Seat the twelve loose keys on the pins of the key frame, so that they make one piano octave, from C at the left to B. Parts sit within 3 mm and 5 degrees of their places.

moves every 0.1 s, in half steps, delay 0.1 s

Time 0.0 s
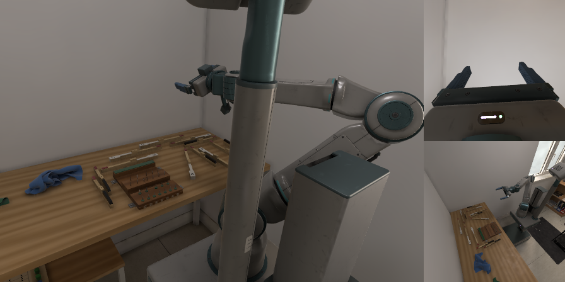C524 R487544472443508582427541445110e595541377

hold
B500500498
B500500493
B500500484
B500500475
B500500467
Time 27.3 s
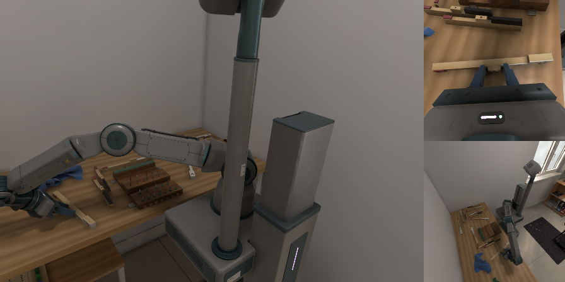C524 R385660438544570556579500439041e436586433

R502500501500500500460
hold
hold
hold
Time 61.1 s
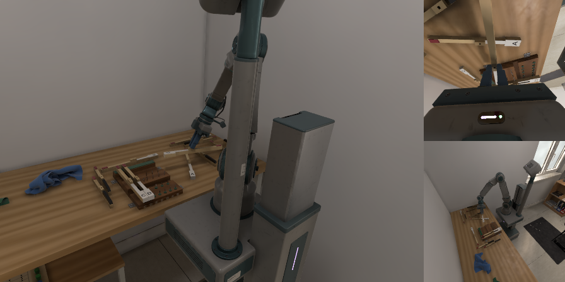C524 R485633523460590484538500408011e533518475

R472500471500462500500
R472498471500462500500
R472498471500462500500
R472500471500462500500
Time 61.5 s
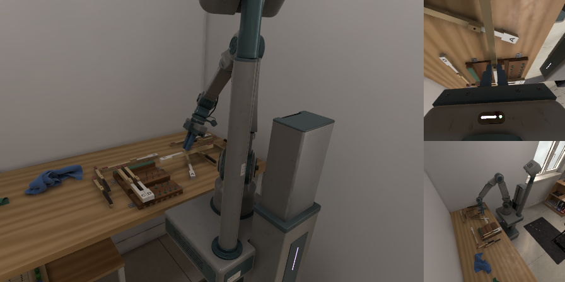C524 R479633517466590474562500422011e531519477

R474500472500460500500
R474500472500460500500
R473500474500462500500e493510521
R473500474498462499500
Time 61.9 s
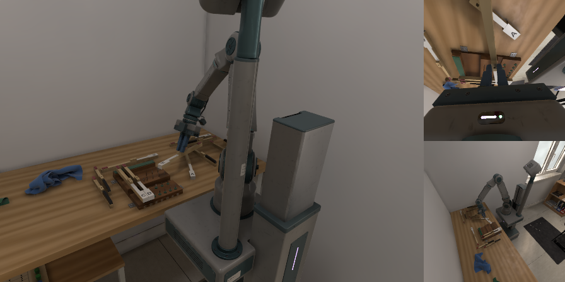C524 R473633511475590465582500443011e528520480

R475498474500462500500
R474498472500462500500
R474500472500462500500
R475500474500462500500
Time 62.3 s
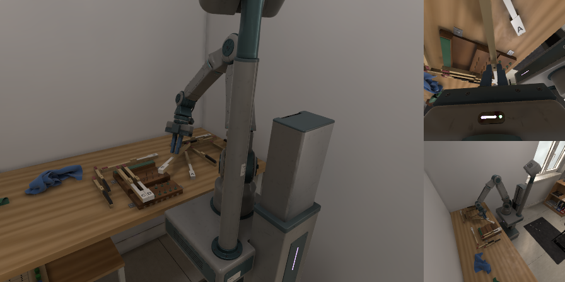C524 R468633505486590459594500467011e525522484

R475500474500462500500
R476500473500462500500
R472500476500462500500
R474500476500462500500
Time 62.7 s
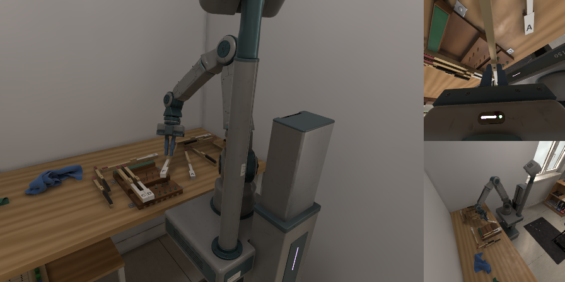C524 R462634500498590457600500495011e521524487

R474500476500462500500
R475500474500462500500
R475500474500460500500e475516519
R474500476500460500500
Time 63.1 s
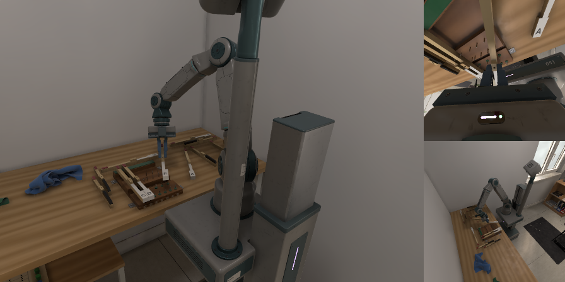C524 R457634494510590458597500523011e515526490

R472502476500462500500
R467504472500462500500
R464506469500464500500
R460510467499468502500
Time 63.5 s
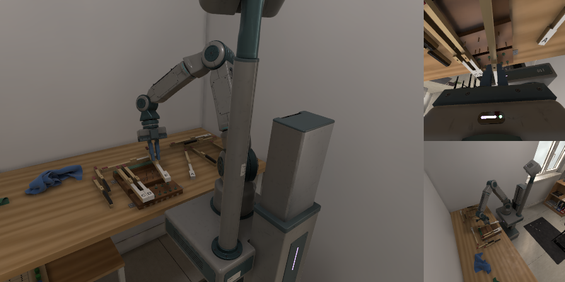C524 R451634489522590463587500549011e508530493

R464514469499476502500
R472522476500486500500
R482520485
R493512496
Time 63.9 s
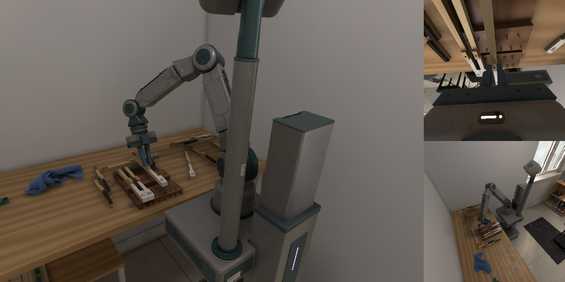C524 R444638483527590466579500562011e500534495

R500504500
hold
R500500500
hold
hold
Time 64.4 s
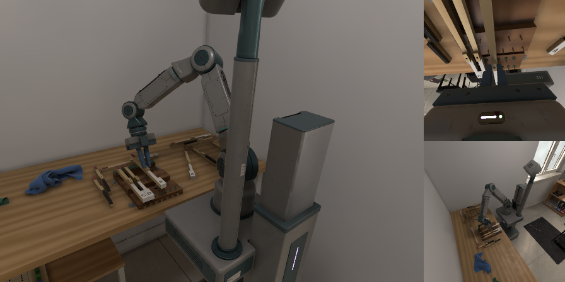C524 R444639483527590466579500561011e499535495

R498508499496500501500
R498516499493502502500
R497520501495502502500
R500520500
R501518498
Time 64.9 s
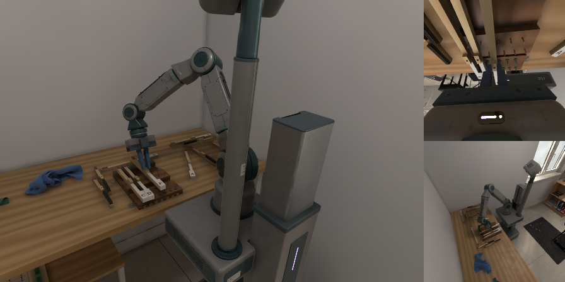C524 R443642483525589463579503561011e498537498

R500518500
R499516502
R500516500
R500514500e500510513
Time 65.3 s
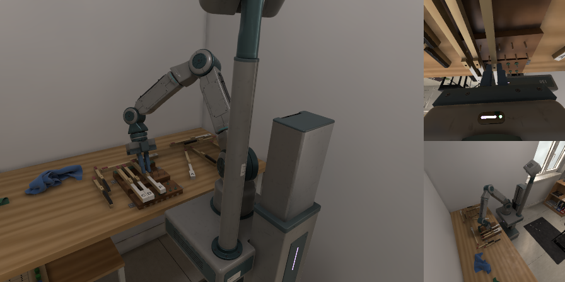C524 R443646483525589463579503561011e497538499

R500510500e501510511
R499506502e500506506
R500502500e499502502
hold
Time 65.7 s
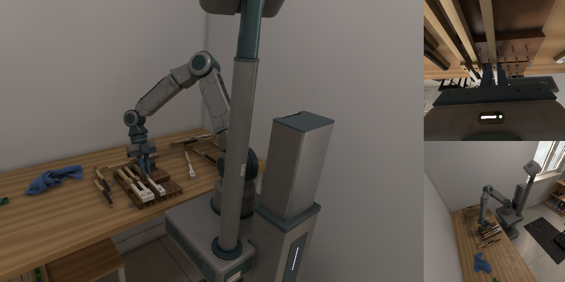C524 R443648483525589463579503561011e496540501

hold
R500500500500500500510
R500500500500500500507
hold
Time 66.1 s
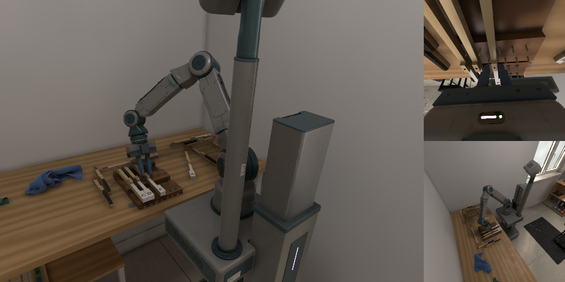C524 R443648483525589463579503561020e497540501

hold
R500486500
R500464500
R506448515500498500500
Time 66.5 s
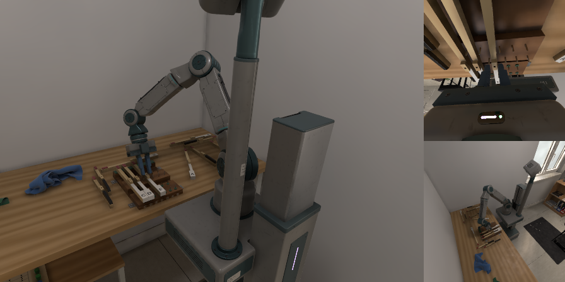C524 R443646483525589463579503561018e497540501

R515444541500494500500
R525456570498486499500
R531472589498474499500
R533488596499466497500
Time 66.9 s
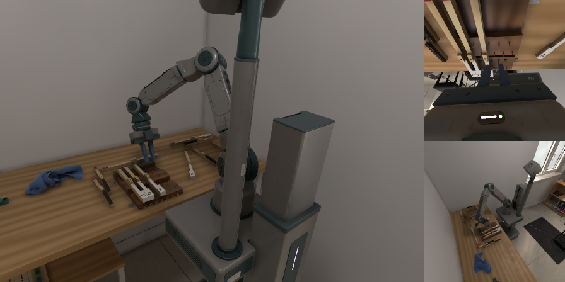C524 R447636493528589464575503566018e502536498

R533494596501464496500
R533496594501462498500e507524528
R534500592501462498500e509524530
R533500594501462498500e507524528
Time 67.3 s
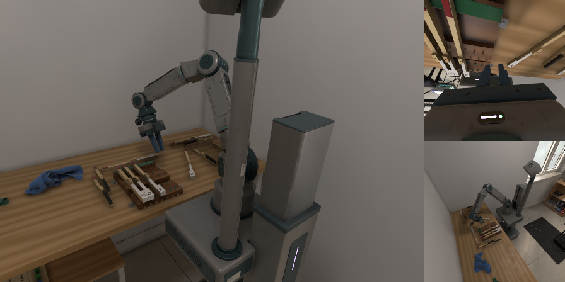C524 R453634513537589473555503584018e504539504

R529500593501462496500
R531500593501462496500
R531500593501462498500
R531500595503462499500
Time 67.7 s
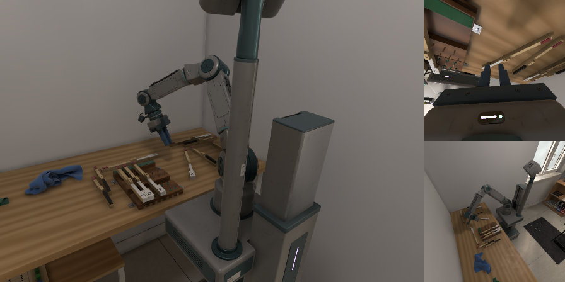C524 R460634533545588484530502595018e505544509

R529500595503462499500
R529500595503462499500e512520521
R531502595501462498500e513522524
R529500595503462499500e512520519
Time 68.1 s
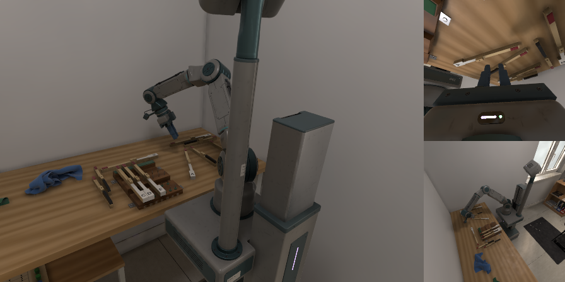C524 R466634553548587497503502600018e507548513

R527500594503462499500e511518517
R529500593503462499500e513518517
R529500595503462499500e513518517
R529502595503462499500e515518518
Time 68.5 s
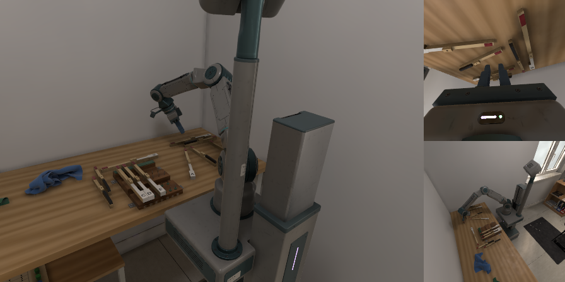C524 R472634572548587510476502597018e510552517

R527502594504462499500e515520518
R526508596504462499500e517524519
R527514600503462499500e516532522
R525524593503466499500e513536524
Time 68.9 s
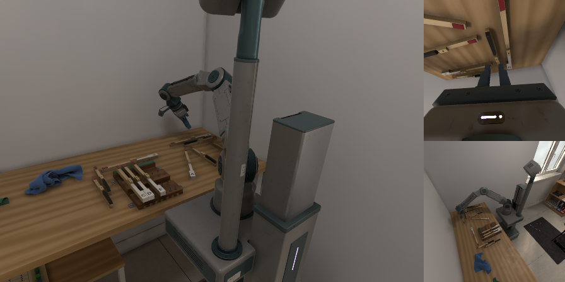C524 R478635592545586524451501587018e513557521

R522536577503474499500e511540525
R514544551504484501500
R505546527
R500534506502498501500
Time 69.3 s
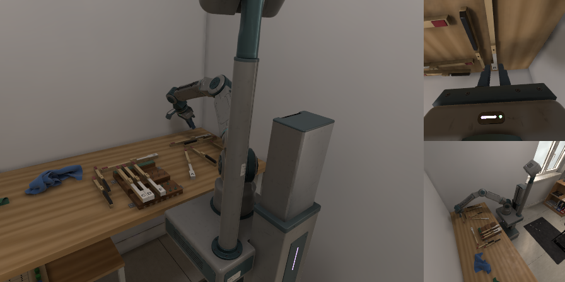C524 R482643606540586532438500578018e515565526

R498518499
hold
R500502500
hold
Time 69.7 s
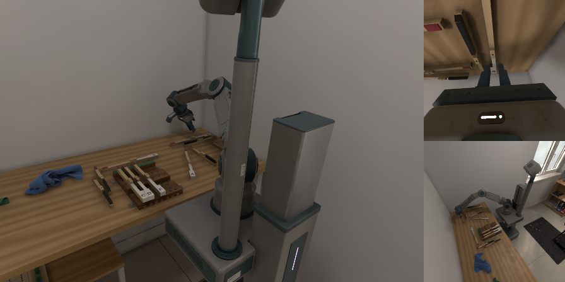C524 R482646607540585533437500578018e515567527

hold
R503520499500500500510
R503540497
R503546499
R500536500
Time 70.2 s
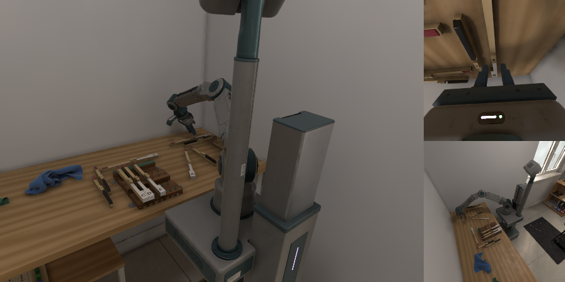C524 R482652606540586532437500578028e515569528

R502528501
R503520499
R500510500
hold
